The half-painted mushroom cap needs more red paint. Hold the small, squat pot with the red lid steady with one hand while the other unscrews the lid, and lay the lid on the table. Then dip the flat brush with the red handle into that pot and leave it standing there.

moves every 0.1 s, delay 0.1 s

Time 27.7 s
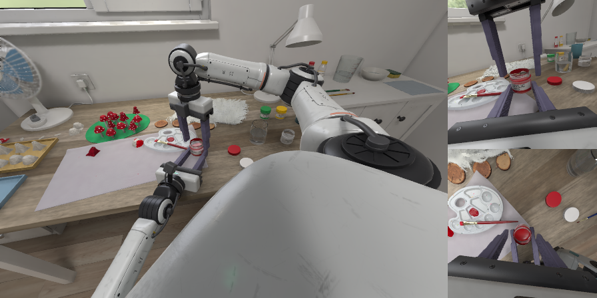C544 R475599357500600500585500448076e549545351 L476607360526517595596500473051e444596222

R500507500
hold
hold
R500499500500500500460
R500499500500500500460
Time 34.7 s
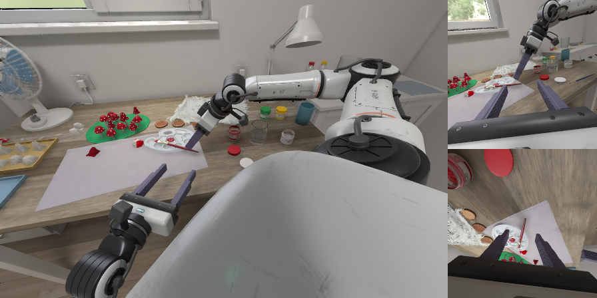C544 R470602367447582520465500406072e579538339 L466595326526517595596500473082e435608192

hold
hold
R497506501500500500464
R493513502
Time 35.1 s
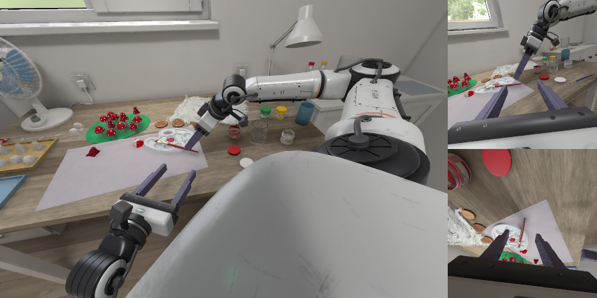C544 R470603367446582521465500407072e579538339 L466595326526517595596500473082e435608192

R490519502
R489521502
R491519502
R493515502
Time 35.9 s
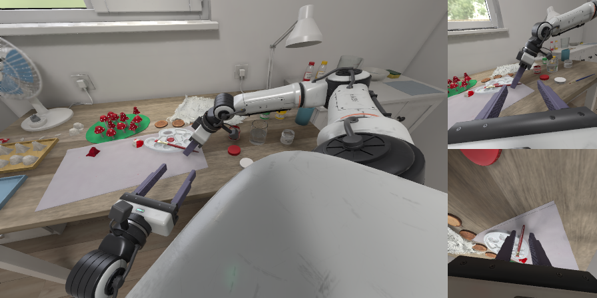C544 R463616369446582520465500406036e572543343 L466595326526517595596500473082e435608192

R500500500
hold
R500500500500500500464
hold
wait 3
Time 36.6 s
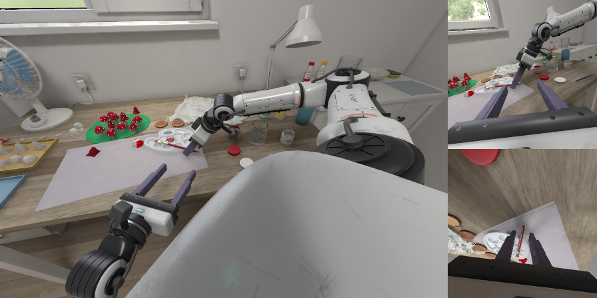C544 R463615369446582521465500406021e572543343 L466595326526517595596500473082e435608192

hold
R500499500
R500491500
R501482501
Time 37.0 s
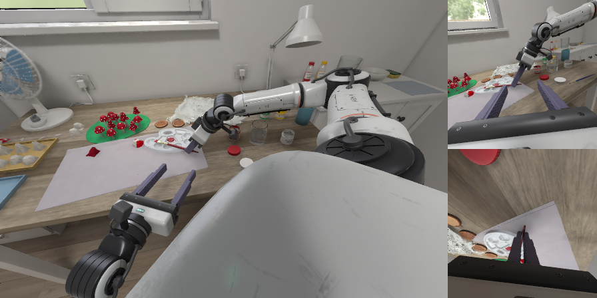C544 R463615369446582520465500406006e572543343 L466595326526517595596500473082e435608192

R504472502502499498500
R509466505504496496500
R518466511508491493500
R526469518512487491500
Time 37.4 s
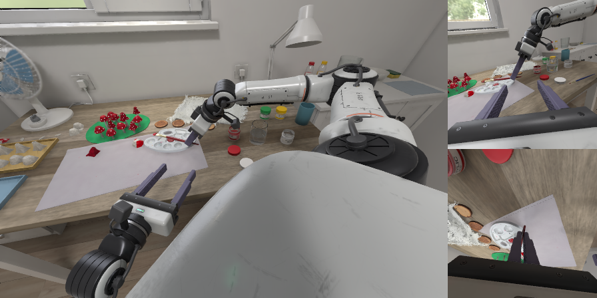C544 R466602370449583522469506405006e575540341 L466595326526517595596500473082e435608192

R530475520514485489500
R532480520514485488500
R532482521514484487500
R532483521513484486500e509499495
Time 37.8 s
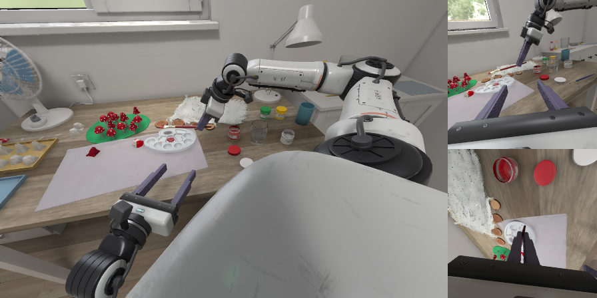C544 R480591379458586529494530405006e581537338 L466595326526517595596500473082e435608192

R532483520512484486500e507500495
R532483521512484486500e507499495
R532483521512484485500
R532482521511484485500
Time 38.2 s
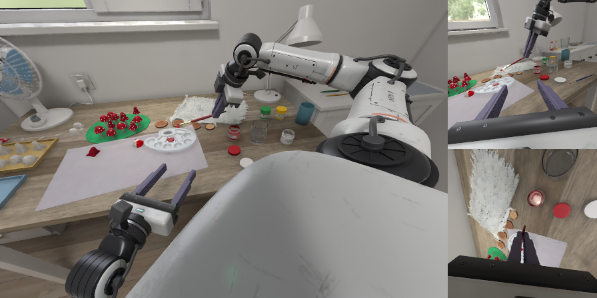C544 R494583388468588536526545414006e585536335 L466595326526517595596500473082e435608192

R531482520510484484500
R531482520509484484500
R532482520509483484500
R532482520508483484500
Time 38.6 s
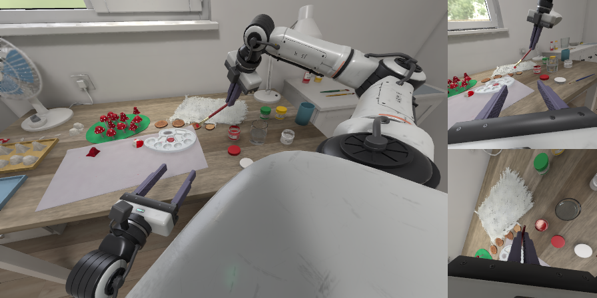C544 R509575397479588542557546432006e587535333 L466595326526517595596500473082e435608192

R531482520507484483500
R530483519507485483500
R527485517506487485500
R522488514504489488500
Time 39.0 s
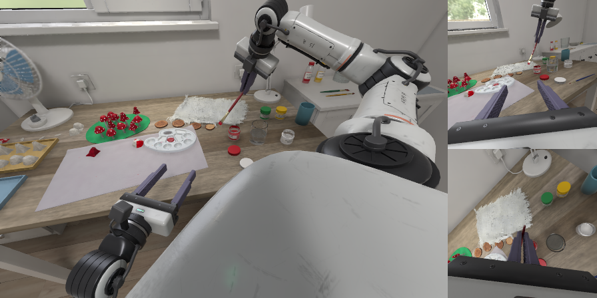C544 R523567406491587548581535453006e587535333 L466595326526517595596500473082e435608192

R514496509503493492500
R508503505502496495500
R504504502
R501502501500499499500
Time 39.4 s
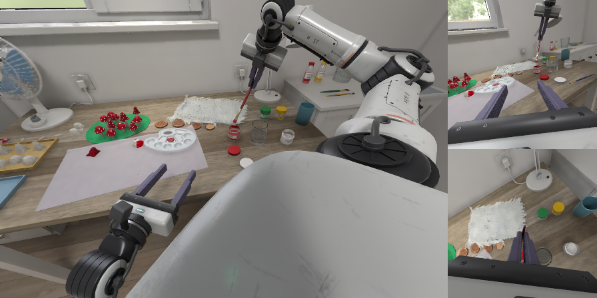C544 R528566409495586550589527463006e588534332 L466595326526517595596500473082e435608192

R500501501
hold
hold
hold
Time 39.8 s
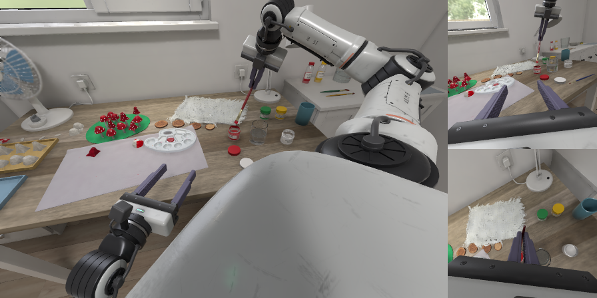C544 R529567409496586550589526463006e587534332 L466595326526517595596500473082e435608192

R499507498
R497514497
R496519497
R495522497e504503497
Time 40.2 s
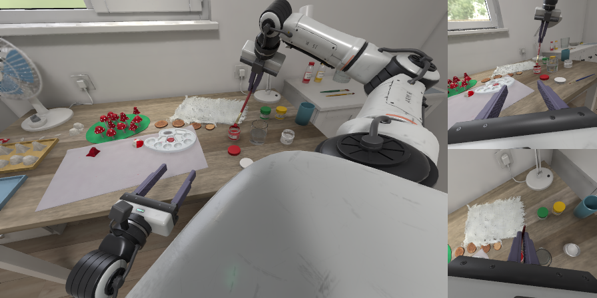C544 R527572408496586550589526463006e589534331 L466595326526517595596500473082e435608192

R496522497
R496519497
R497515497
R498511498
